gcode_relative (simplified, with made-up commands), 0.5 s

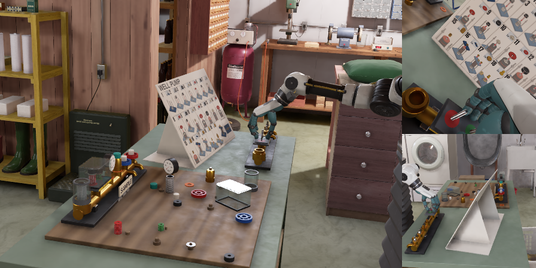R 469 -602 972, 0 -1 -100, 100 -4 0, 24, tips 15 26 124, 21 66 125, 4 66 125, -12 67 122, -28 69 109. Base. Camera 500 1179 1482, 10 -95 -28, -99 -12 4

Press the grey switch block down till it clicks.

G91 G1 X0.4 Y1.1 Z-3.6 A0.0 B0.0 C0.0 S25.2
M100 (thumb) 0.2 -1.6 -0.2
M100 (index) -0.5 4.1 0.2
M100 (middle) 0.0 3.3 -0.3
M100 (ring) 0.0 2.5 0.0
M100 (little) 0.0 2.6 0.0
